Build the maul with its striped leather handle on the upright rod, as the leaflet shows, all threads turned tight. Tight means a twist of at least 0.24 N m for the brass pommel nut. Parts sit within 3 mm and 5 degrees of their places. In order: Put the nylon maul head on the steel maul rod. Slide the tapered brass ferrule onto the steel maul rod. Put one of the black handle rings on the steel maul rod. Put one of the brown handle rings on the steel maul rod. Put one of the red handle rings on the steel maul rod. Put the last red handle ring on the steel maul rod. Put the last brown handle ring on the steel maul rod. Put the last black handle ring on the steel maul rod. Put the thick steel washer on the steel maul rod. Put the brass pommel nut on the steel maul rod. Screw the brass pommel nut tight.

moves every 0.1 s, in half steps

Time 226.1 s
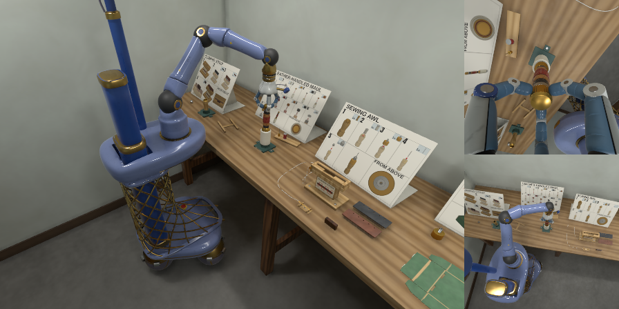C537 R535658551500600500414500449028t500477632i518510633m481510632e461580582

Rt500516491i481489484m521489484
Rm520489485
hold
R500498500i481490486
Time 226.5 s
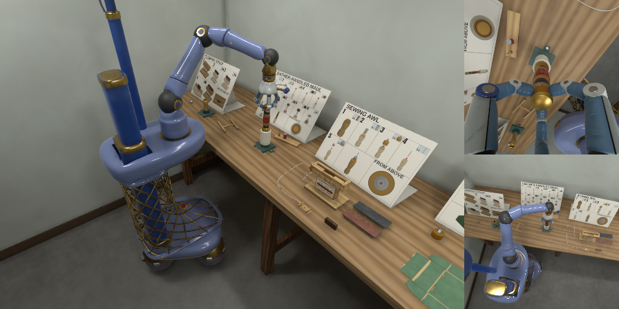C537 R535659551500600500414500449026t500478632i518510632m482510632e461580582

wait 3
R500498500500502500500
R500498500500512500500
R500498500500530500500
R500498500499544499500
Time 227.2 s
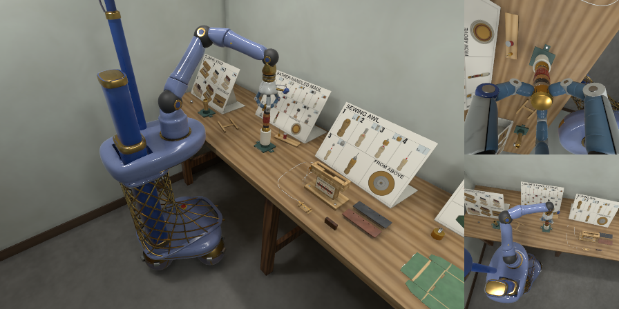C537 R535659551500600501409500458026t500478632i519509632m483511632e462581583

R499498499499550499500t500514491i479491484m519487484e504518521
R500498500500550500500t500516490i476491482m520485482
R500498500499548501500t500518488i473491479m522483479
R501498499499538501500t500519487i472491477m522481477
